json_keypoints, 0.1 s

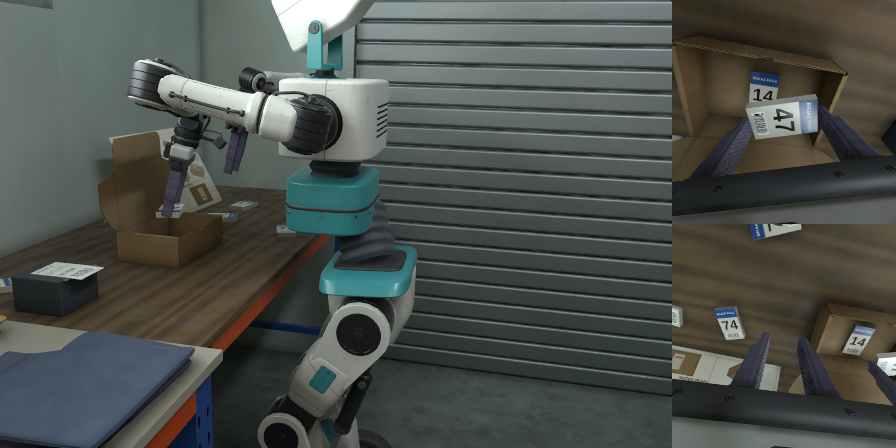R 402 -250 196, 26 0 -97, 0 100 0, 40. L 466 3 131, 24 8 -97, -29 96 0, 94. Base. Camera -255 1376 483, 20 -95 -25, -98 -21 3
{"right": {"points": [370.4, -249.8, 312.1, 401.6, -279.8, 196.2, 401.5, -219.5, 196.2]}, "left": {"points": [436.9, -6.6, 246.6, 449.4, 57.3, 130.8, 482.8, -51.7, 130.4]}, "base": [0.0, 0.0, 0.000]}

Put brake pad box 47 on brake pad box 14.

{"right": {"points": [370.4, -249.9, 312.4, 401.6, -279.9, 196.5, 401.5, -219.5, 196.6]}, "left": {"points": [453.1, -26.5, 243.5, 482.6, 30.0, 127.5, 486.2, -81.3, 127.7]}}
